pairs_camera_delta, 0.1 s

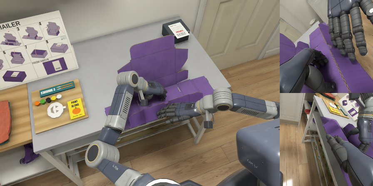R 177 139 973, -5 66 75, -95 -27 17, 29, tips 56 104 75, 27 143 96, 5 153 102, -16 143 99, -39 121 87. L 70 37 1054, 3 54 84, -94 31 -17, 59, tips 16 -9 124, 21 -83 126, 4 -83 125, -13 -84 122, -28 -86 109. Base. Camera 1715, -2 -56 -83

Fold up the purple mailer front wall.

R: position x=-12 y=-7 z=+19 rotation rx=-0.3 ry=+4.7 rz=+2.9 thumb thumb_x=-1 thumb_y=+0 thumb_z=+0 middle middle_x=+0 middle_y=+0 middle_z=+0 ring ring_x=-2 ring_y=+0 ring_z=+0 little little_x=-2 little_y=+3 little_z=-3 | L: position x=-1 y=+7 z=+10 rotation rx=-0.4 ry=-0.3 rz=+0.3 grip=-2 thumb thumb_x=-2 thumb_y=-4 thumb_z=+1 index index_x=+0 index_y=-2 index_z=+0 middle middle_x=-1 middle_y=-1 middle_z=+0 ring ring_x=+0 ring_y=+0 ring_z=+0 little little_x=+0 little_y=+1 little_z=-1 | base forward=+0 left=+0 turn_left=+0.0
